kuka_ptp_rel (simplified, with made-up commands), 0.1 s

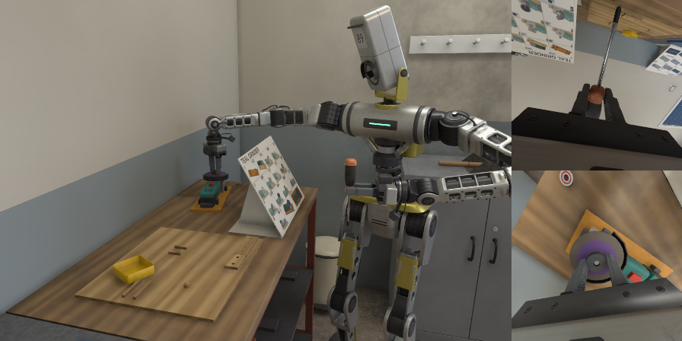R joints 113 107 -112 71 -96 88 155, 216 -691 105, 0 0 -100, 17 99 0, 35. L joints 61 63 -91 128 -84 -15 149, 409 46 216, 50 -87 0, 87 50 -1, 26. Torso joints 466. Base. Camera 1433 539 584, -74 -61 -27, -63 77 -1

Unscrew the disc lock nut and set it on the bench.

R: PTP_REL {A1 -1.32, A2 0.02, A3 0.78, A4 0.22, A5 0.45, A6 -0.36, A7 -11.00}
R: GRIP(0.0)
L: PTP_REL {A1 -0.01, A2 0.03, A3 0.00, A4 0.02, A5 -0.05, A6 -0.01, A7 0.04}
L: GRIP(0.9)
